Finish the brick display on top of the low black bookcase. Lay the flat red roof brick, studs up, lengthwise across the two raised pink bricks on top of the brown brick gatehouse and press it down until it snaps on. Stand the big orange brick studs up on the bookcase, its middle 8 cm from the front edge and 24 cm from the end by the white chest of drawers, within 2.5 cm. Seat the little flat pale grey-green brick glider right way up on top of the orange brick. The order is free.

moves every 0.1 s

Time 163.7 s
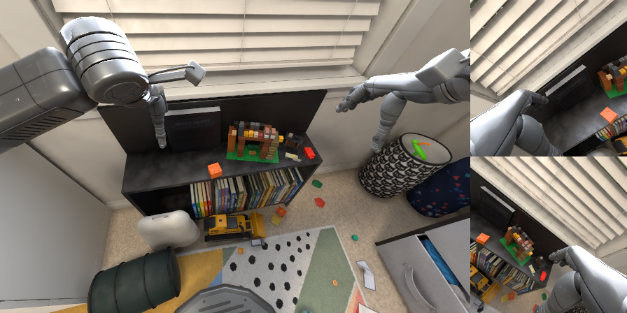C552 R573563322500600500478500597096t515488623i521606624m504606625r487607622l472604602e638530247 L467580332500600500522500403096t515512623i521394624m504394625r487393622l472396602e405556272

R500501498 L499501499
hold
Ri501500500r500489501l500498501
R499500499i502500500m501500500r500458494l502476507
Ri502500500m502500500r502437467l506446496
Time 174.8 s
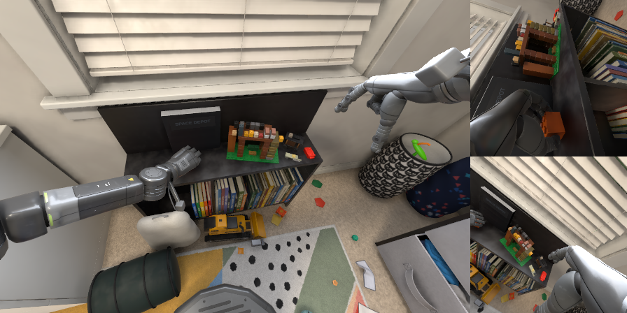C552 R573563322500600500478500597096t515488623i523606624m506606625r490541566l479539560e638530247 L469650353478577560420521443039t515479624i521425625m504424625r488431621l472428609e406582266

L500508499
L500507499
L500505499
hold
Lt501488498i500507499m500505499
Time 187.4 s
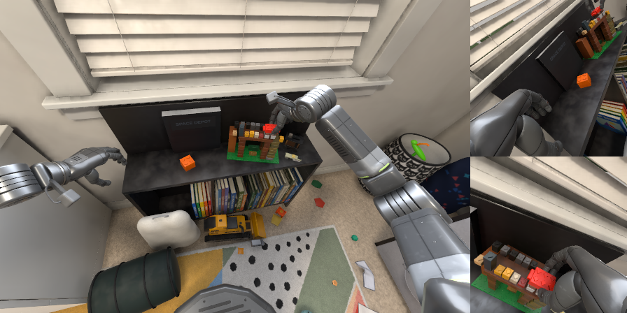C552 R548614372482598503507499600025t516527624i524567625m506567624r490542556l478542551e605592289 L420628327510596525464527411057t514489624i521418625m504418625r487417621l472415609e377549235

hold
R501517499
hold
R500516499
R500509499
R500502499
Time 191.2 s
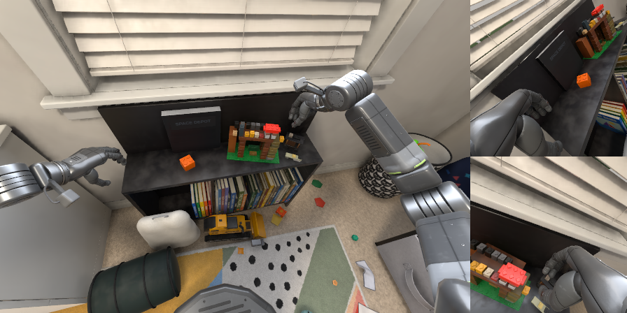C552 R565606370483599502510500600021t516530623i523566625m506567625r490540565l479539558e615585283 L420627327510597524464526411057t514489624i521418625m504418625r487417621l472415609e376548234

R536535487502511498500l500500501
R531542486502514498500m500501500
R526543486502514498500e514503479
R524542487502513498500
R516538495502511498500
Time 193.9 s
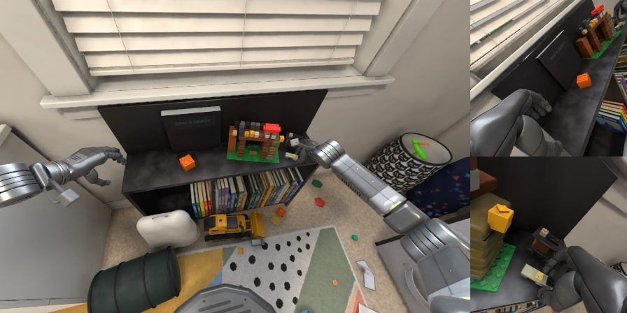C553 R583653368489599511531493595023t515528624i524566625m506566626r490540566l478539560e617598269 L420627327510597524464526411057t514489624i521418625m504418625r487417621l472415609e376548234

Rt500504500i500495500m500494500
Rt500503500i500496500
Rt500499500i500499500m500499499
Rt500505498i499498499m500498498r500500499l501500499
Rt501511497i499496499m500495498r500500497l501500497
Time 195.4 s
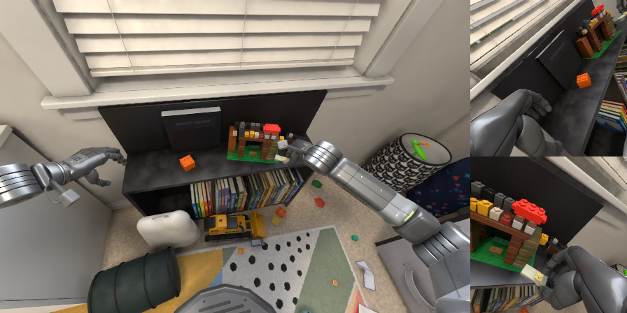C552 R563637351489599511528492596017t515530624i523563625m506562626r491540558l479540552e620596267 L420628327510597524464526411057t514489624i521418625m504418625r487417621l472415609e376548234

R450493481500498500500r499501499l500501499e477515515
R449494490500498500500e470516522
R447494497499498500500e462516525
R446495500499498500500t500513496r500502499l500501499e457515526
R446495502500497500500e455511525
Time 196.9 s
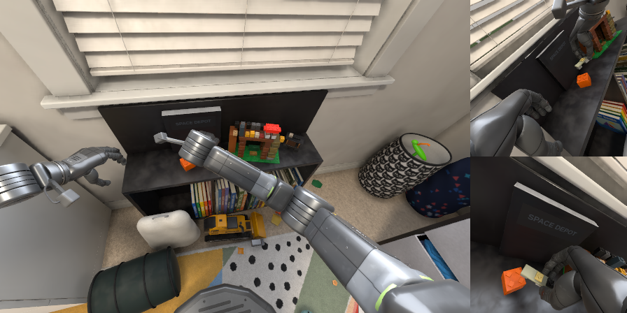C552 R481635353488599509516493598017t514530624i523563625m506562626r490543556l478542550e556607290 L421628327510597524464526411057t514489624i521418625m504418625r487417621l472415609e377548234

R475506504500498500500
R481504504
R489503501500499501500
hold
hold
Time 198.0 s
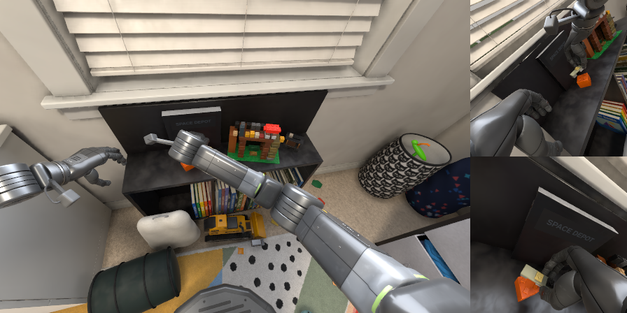C552 R474638355487599508511493599017t514530624i523563625m506562626r490543556l478542550e549605291 L421628327510597524464526411057t514489624i521418625m504418625r487417621l472415609e377548234

R501511501501496500500
R501510499
R500508499500499501500
R500506499
R501503500500500500500
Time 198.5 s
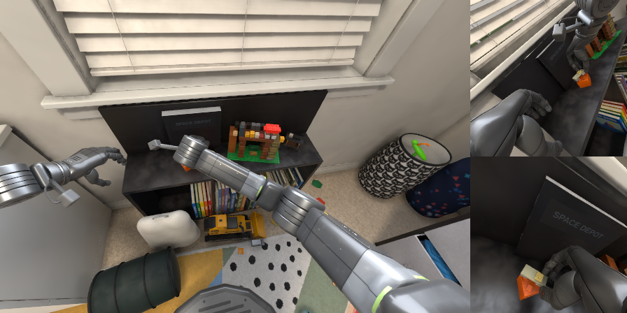C552 R474643356486599508507493600017t514530624i523562625m506562626r490543556l478542550e550606290 L421628327510597524464526411057t514489624i521418625m504418625r487417621l472415609e377548234

hold
hold
Rt501510498i500495499m500495498
Rt500503499i500498499m500498499
Rt500499500i500501500m500501500
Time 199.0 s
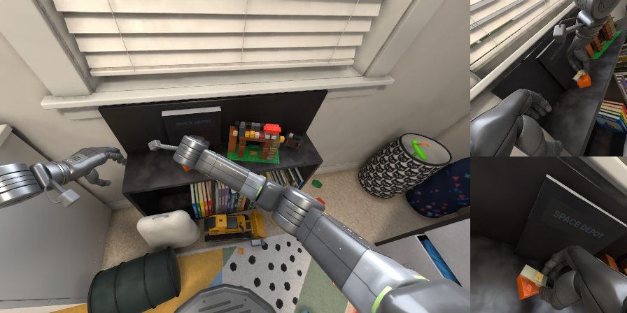C552 R474643356487599508507493599018t514529624i524562625m506562626r490543556l478542550e550606290 L421628327510597524464526411057t514489624i521418625m504418625r487417621l472415609e377548234

Rt500499500m500501500
Rt500499500i500502500m500502500
Rt500498500i500503500m500503500
Rt500495500i500506500m500507500r500499501l500499501
Rr500497503l501497503
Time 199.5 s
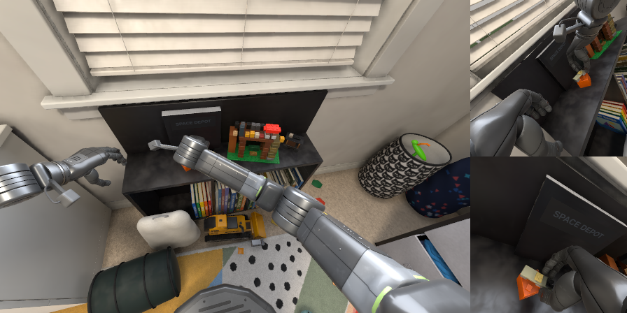C552 R474643356487599508507493599026t514526624i524567625m506567626r490542556l478542551e550606290 L421628327510597524464526411057t514489624i521418625m504418625r487417621l472415609e377548234

Rt501497500i500504500r500498506l500499504
Rr500499504l500499503
Rr500500503l501500505
R501493499r500500502l501499504
R501484499r500500502l501500504
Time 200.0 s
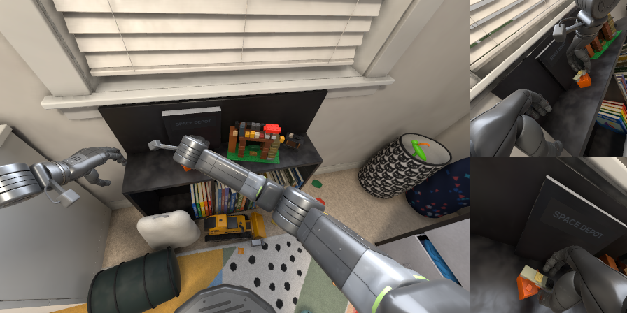C552 R474642356487599508507493600033t515523624i524571625m506571626r490540562l479539557e550606290 L421628327510597524464526411057t514489624i521418625m504418625r487417621l472415609e377548234

R501475499500499500500r500500502l500500502
R504470497500498500500r500500502e505488511
R514467489500495500500r500500502
R526469480500490500500
R534475473500486500500r500500501
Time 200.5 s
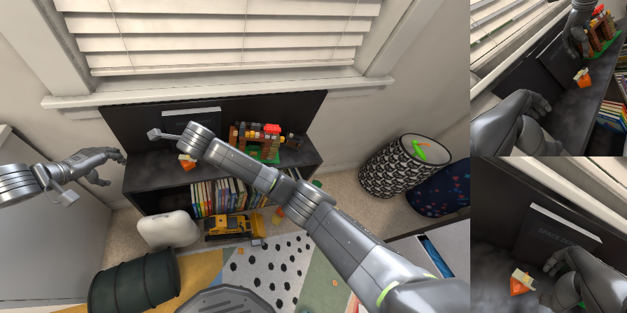C552 R480626351486599507499493600033t515523624i524571625m506571626r490540565l479539559e558604293 L421628327510597524464526411057t514489624i521418625m504418625r487417621l472415609e377548234

R537480470500485500500
R535484471499486500500
R531487474499487500500e539495497
R526490478499489500500
R521492483499491500500
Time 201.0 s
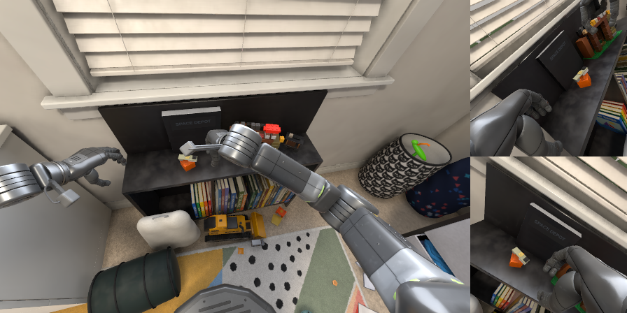C552 R496617337485599504475493596033t515523624i524571625m506571626r490540566l479539559e581604291 L420628327510597524464526411057t514489624i521418625m504418625r487417621l472415609e377548234

R512496490500495500500
R505499496500498500500
hold
hold
hold
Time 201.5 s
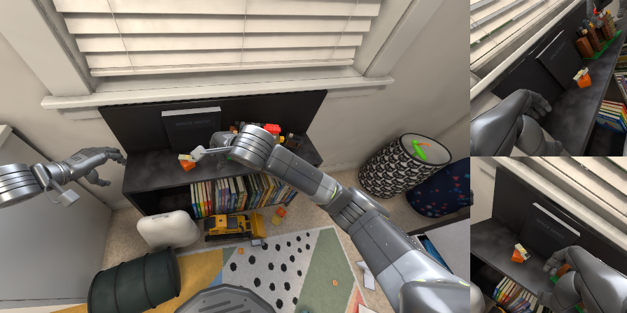C552 R500616334485599503470493595033t515523624i524571625m506571626r490540566l479539559e584604290 L420628327510597524464526411057t514489624i521418625m504418625r487417621l472415609e377548234

hold
hold
hold
hold
hold
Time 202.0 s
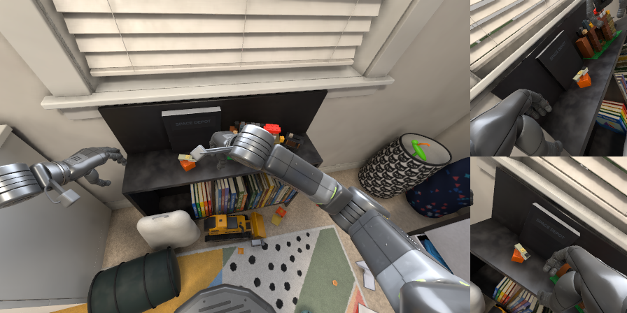C552 R499616334485599503470493595033t515523624i524571625m506571626r490540566l479539559e584604290 L421628327510597524464526411057t514489624i521418625m504418625r487417621l472415609e377548234

hold
hold
hold
hold
hold
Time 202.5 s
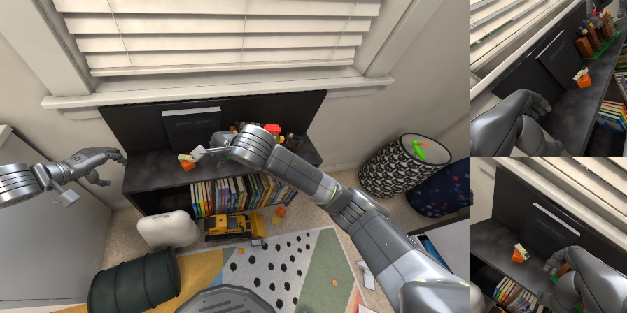C552 R499616334485599503470493595033t515523624i524571625m506571626r490540566l479539559e584604290 L421628327510597524464526411057t514489624i521418625m504418625r487417621l472415609e377548234

done
